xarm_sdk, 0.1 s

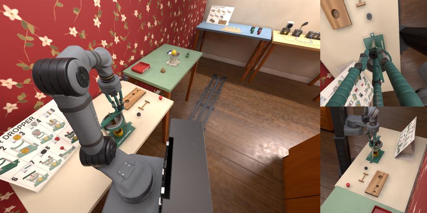R 260 -351 221, -1 0 -100, -100 -8 1, 29. Base. Camera -48 90 756, 9 -66 -74, -99 -14 0
arm.set_servo_cartesian([259.5, -350.6, 220.6, 179.6, -0.1, -85.5])
arm.set_gripper_position(190)
base.move(0.0, 0.0, 0.0)

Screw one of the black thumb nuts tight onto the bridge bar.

arm.set_servo_cartesian([258.4, -349.8, 220.6, 179.6, -0.1, -85.0])
arm.set_gripper_position(291)
base.move(-0.1, -0.2, 0.0)
